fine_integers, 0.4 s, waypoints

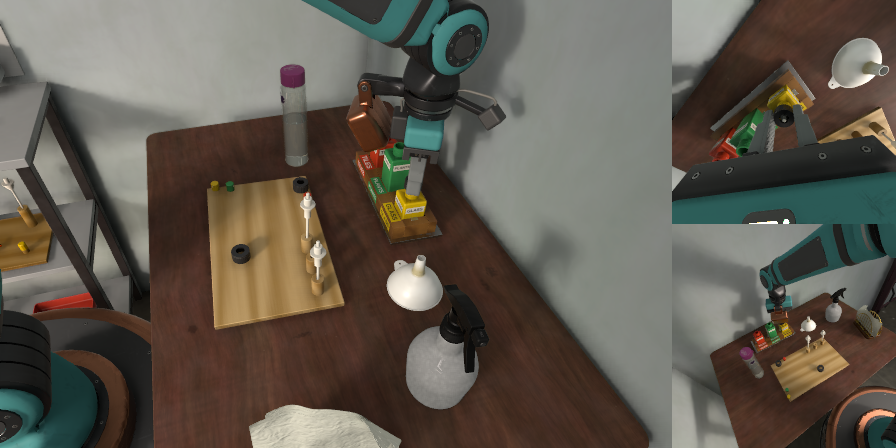R 683 -67 91, 0 0 -100, -68 -73 0, 26. Camera 291 -460 522, 39 60 -70, 85 -52 2
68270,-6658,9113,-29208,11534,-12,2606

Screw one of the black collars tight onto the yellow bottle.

68341,-6665,8125,-30787,6148,21,42
